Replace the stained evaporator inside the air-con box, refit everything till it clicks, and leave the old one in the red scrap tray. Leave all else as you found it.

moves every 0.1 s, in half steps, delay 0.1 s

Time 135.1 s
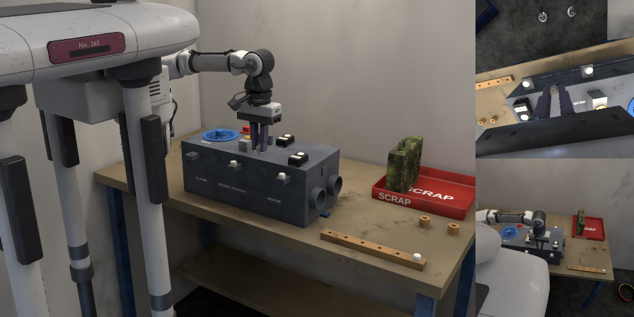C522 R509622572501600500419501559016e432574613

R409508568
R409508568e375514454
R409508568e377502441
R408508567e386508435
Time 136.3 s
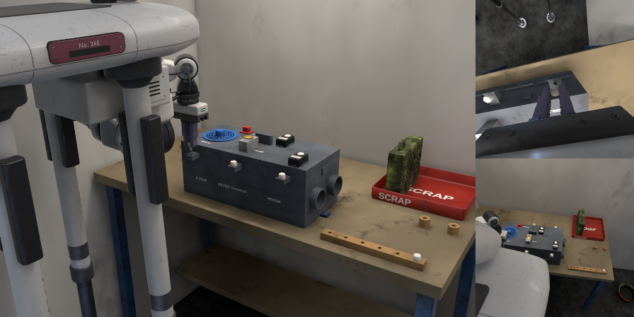C522 R461630605500600500419500559016e375586583

R500500500
hold
R503502500
R503510500
R503522500
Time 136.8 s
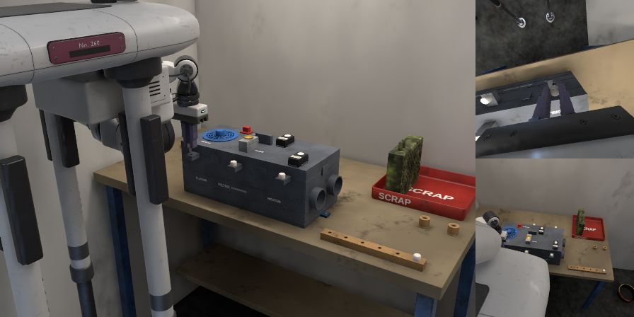C522 R461631605500600501419499559016e374587583

R500530500
R500532500
R500532500
R500530500
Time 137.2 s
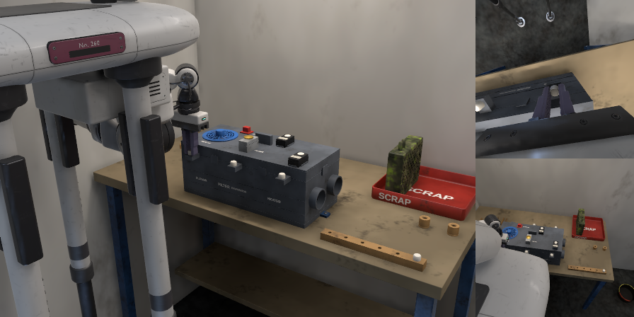C522 R461637606500600501419499559016e374590583

R501530498
hold
hold
R501520498
R501512498e497498498
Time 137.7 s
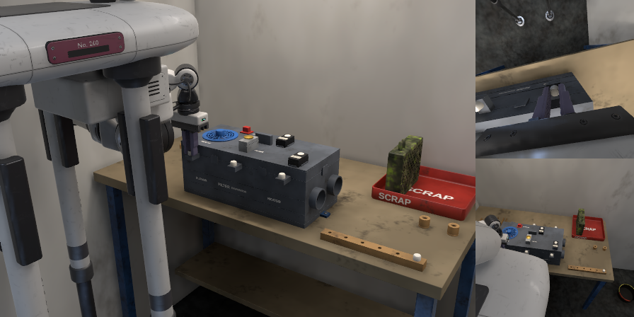C522 R461637606500600502419499559016e374590583

R501504498
R501496498
hold
hold
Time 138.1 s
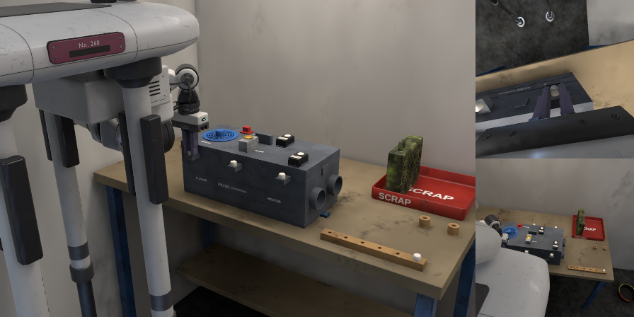C522 R461637606500600501419499559016e374589583

R501496498500500500518
hold
hold
hold
R500496500
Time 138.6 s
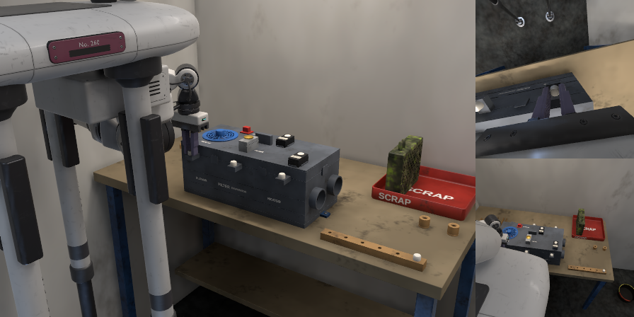C522 R461637605500600501419499559025e374589583

hold
R500496500
R500478500
R504456498
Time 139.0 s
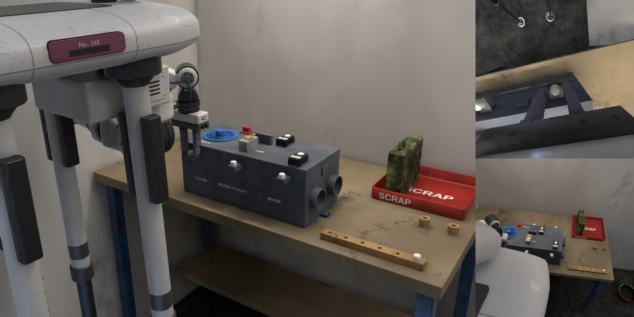C522 R461636605500600501419499559034e374589583

R517450487
R536458474
R559474456e545466540
R578488443e563464553
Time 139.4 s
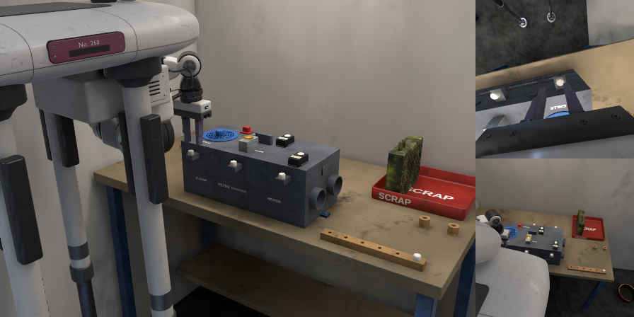C522 R466626602500600501419499559034e380582589

R588492435e583460560
R593492432e593456559
R593492432e603458555
R592494433e608460548
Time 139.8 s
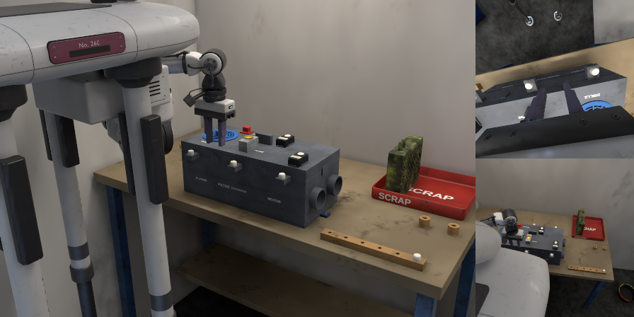C522 R483624590500600501419499559034e394575599

R591494432e617462540
R593492432e620462532
R593490432e625472526
R592492433e633502524
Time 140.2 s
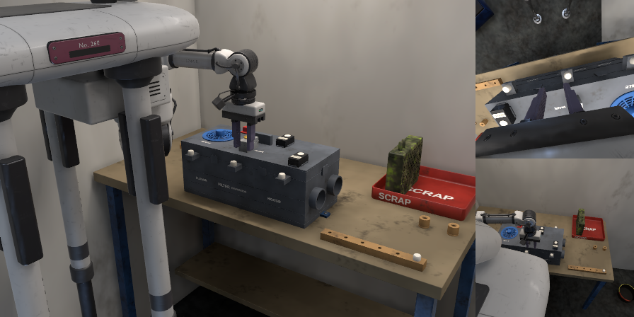C522 R503622576500600501419499559034e419566608

R592494433e634508515
R592494433e626492500
R591492432e627500491
R591496432e628518486
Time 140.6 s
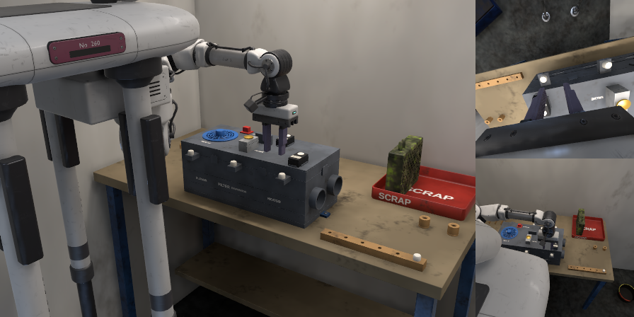C522 R523621562500600500419500559034e448564611

R591510435
R590524434
R586536436
R583548439
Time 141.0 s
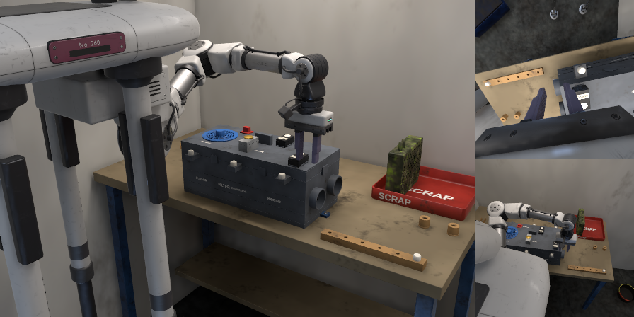C522 R543622548500600500419500559034e475567606

R581556442e589522455
R580558444e582520451
R581556442
R581556442
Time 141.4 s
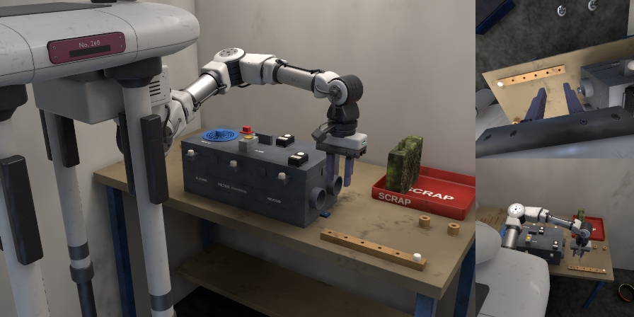C522 R561633535500600500419500559034e496571596

R581558442
R580558444e566534436
R580556444e563534430
R581556442e559538424
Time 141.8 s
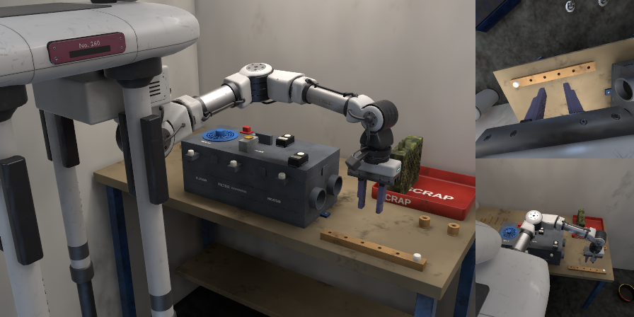C522 R580647521500600500419500559034e516581579

R580556444e556544419
R576554449e546538420
R557548462e535536434
R538542475e523532455
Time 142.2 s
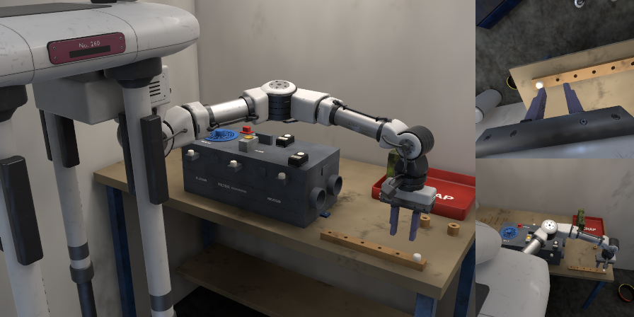C522 R595657510499600500419499559034e525588565

R523540489e509522477
R514538495
R506524499
hold
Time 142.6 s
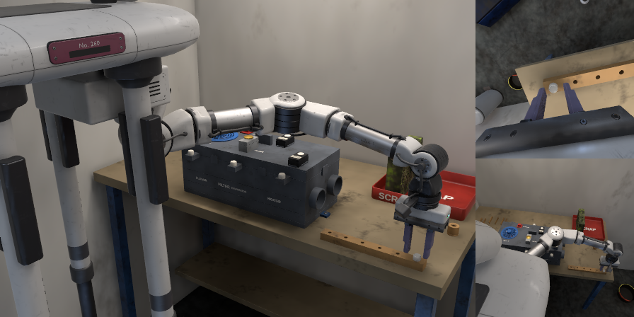C522 R601666507500600500419500559034e528593558

hold
hold
R501504498
R501506498500500500466
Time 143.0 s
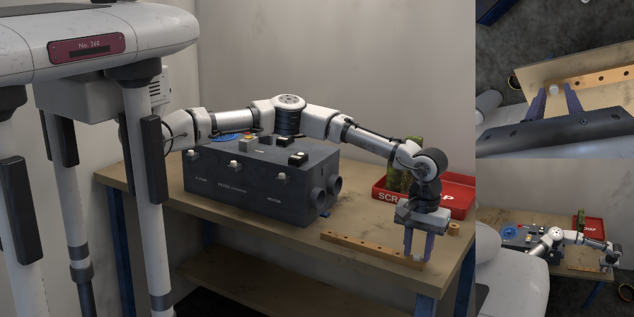C522 R601667507500600500419500559034e528594558

R501506498
R500502500
hold
hold
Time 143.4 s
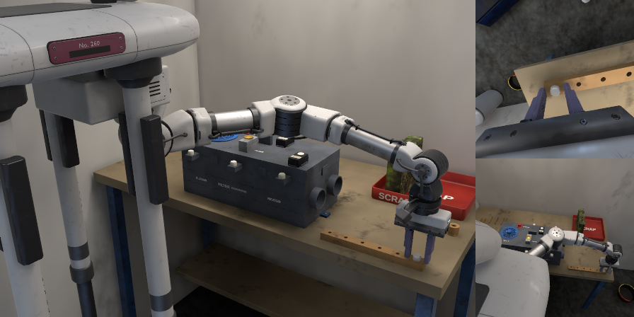C522 R601668506500600500419500559031e529595558

hold
R500496500
R500478500
R499458502
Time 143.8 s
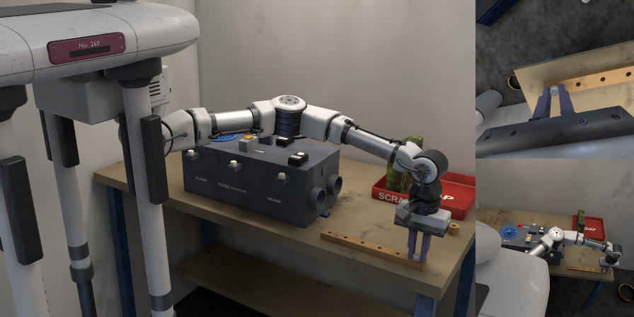C522 R601668506500600500419500559016e529595558

R494448508
R486448519
R472452542e477468550
R461454561e463462569
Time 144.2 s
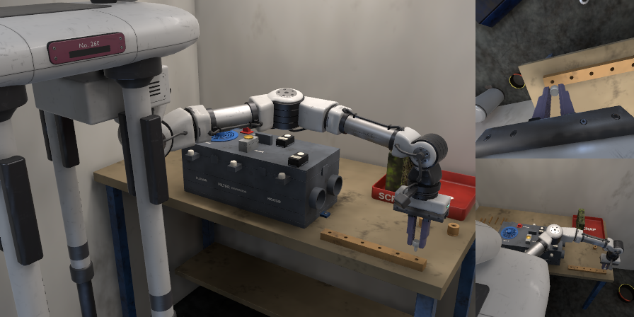C522 R599657509501600500419500559016e525588564

R451454575e452462581
R444454581e446468582
R444454585e441468578
R444454585e437472573
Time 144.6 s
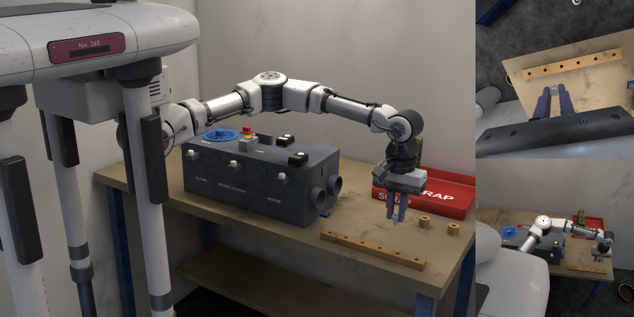C522 R590648523501600500419501559016e517582577

R444454585e434472568
R444454585e430472563
R442454584e425472559
R442454584e421474554
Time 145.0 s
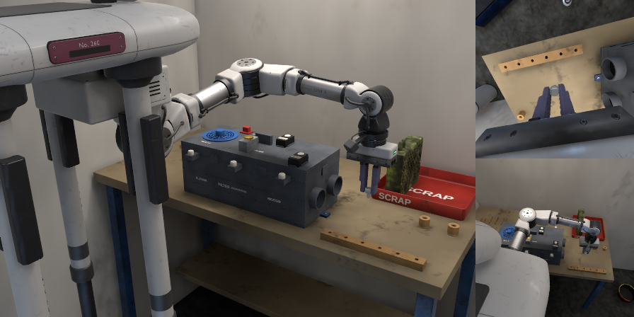C522 R577638541501600500419501559016e502576592

R444454585e421476549
R444454585e420478543
R444456585e418480539
R442458587e417482534
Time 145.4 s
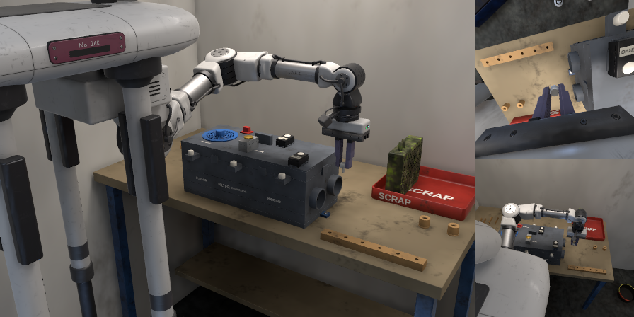C522 R564628559501600500419501559016e485571603

R441466588e416490531
R440474590e416496528
R439478592e414498524
R439482592e417502519
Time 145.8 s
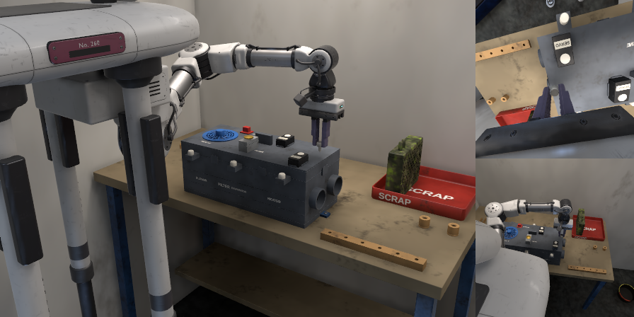C522 R551620578501600500419500559016e467568609

R439484592e421504514
R439486592e421504510
R439490592e424504507
R438494593e428510505
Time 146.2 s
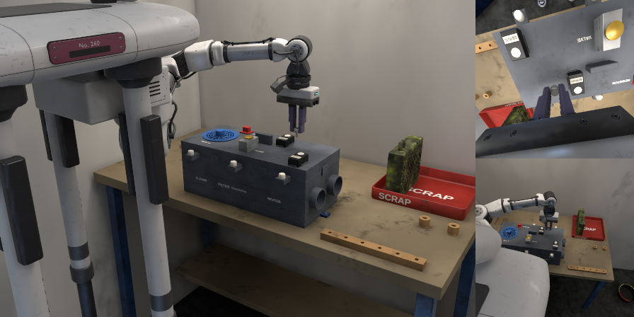C522 R537617597501600500419500559016e449569612

R438498593e432512503
R438502593e438512500
R438502593e442512498
R438504593e448514497
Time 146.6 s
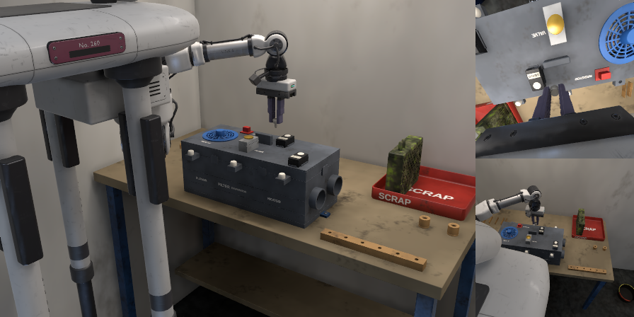C522 R523616617500600500419500559016e434571613

R438504593e454514496
R437506590e459510495
R439518589e464516496
R442532587e470522498
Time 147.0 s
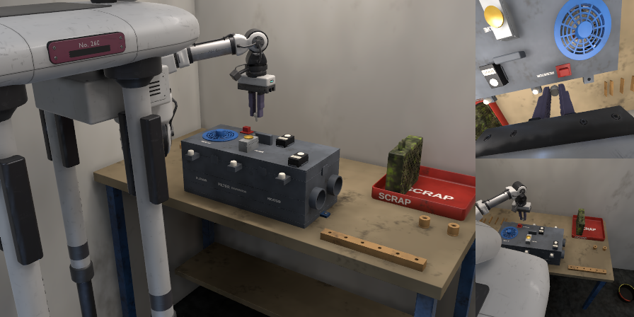C522 R509617637500600500419500559016e424574612

R452544574e474528499
R461546558e483524500
R476544537e487524501
R489538519e490520500
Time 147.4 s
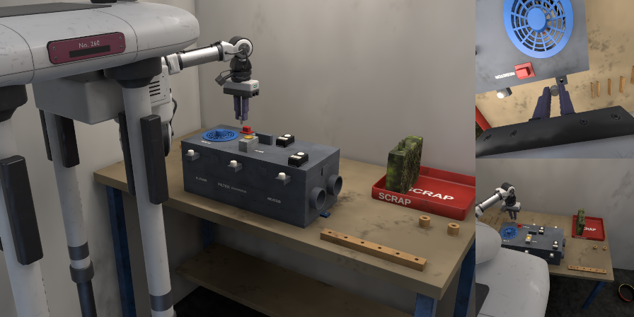C522 R498625652500600500419500559016e419580611

R495524506e499510502
R499508502
hold
hold
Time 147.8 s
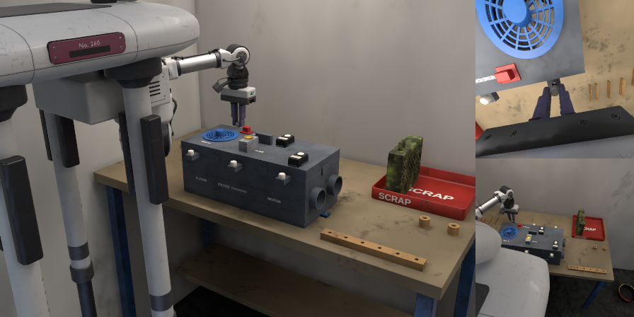C522 R496631655500600501419499559016e418582612

R501510498
R501522498
R503530500
R500532500
R500532500
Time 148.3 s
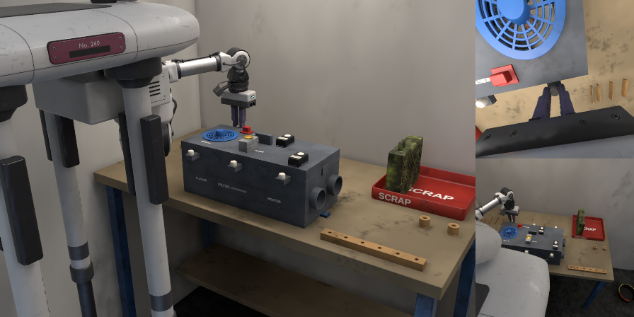C522 R497634655500600501419499559016e418584612

R500530500
R500530500
hold
hold
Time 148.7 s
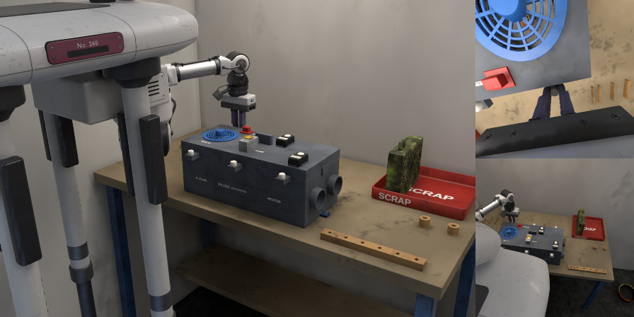C522 R497636655500600502419499559016e418586612

R501520498
R501512498e498496499
R501504498
R500496500
hold
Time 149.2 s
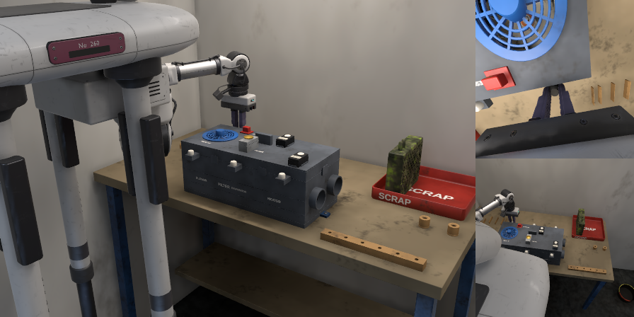C522 R497636655500600501419499559016e418585612

hold
R501496498500500500518
hold
hold
hold
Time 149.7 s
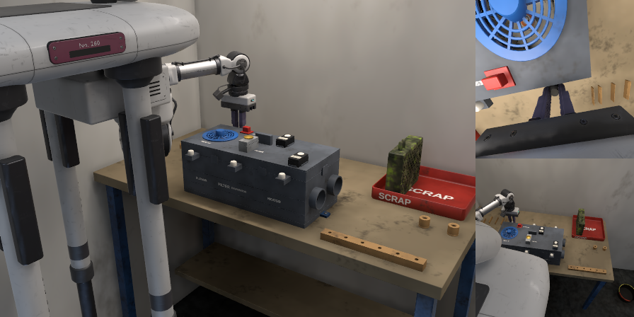C522 R497636655500600501419499559016e418585612

hold
hold
R500488500
R500464500
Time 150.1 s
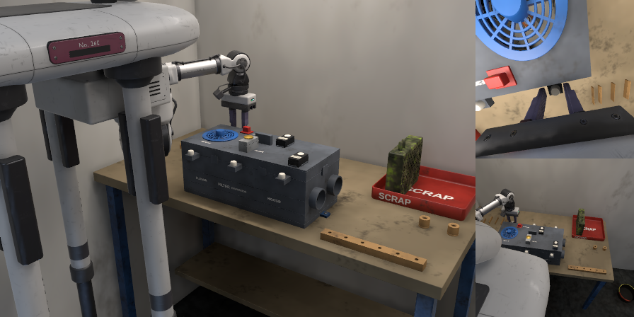C522 R497636655500600501419499559034e418585612

R500444500
R498436499
R496432492500500500540e500462493
R491432479500500500540e493458490
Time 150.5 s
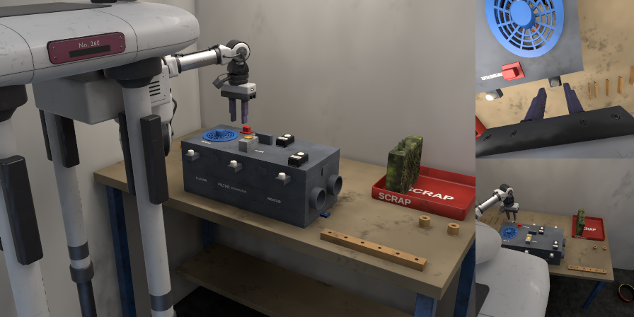C522 R497625655500600501419499559034e419580612

R483434458500500500540e476466485
R477440436500500500540e462470480
R472450433500500500540e459472478
R477462444498500499540
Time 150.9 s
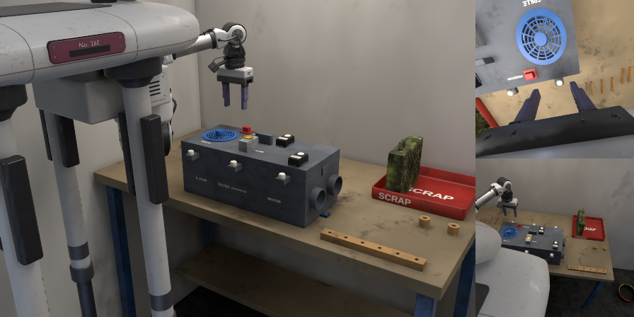C522 R494611646500600501419499559066e414573608

R487476463497500500530
hold
R500500497
hold
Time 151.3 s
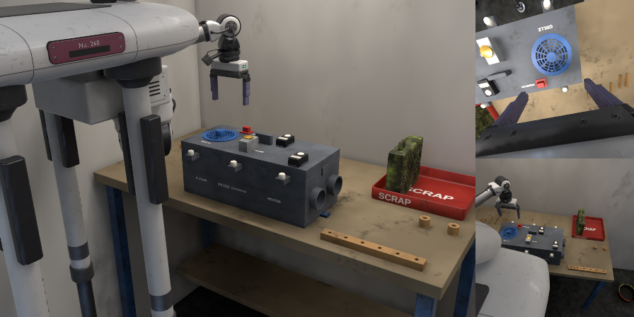C522 R491606638500600501419500559110e409570606

hold
hold
hold
hold
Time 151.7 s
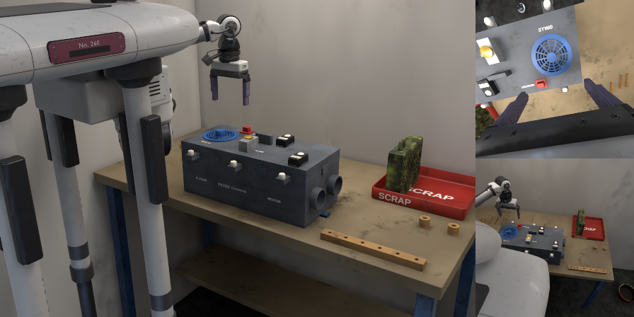C522 R491606638500600500419500559110e409570606

hold
hold
hold
hold
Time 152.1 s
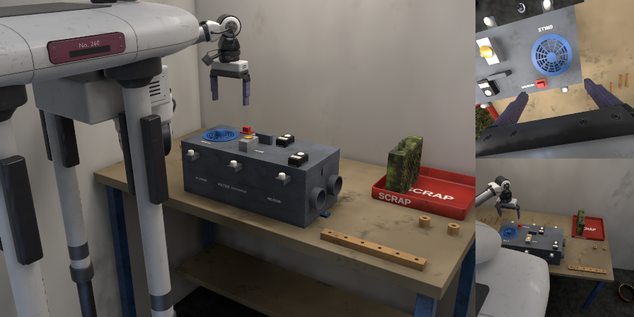C522 R491606638500600500419500559110e409570606

done
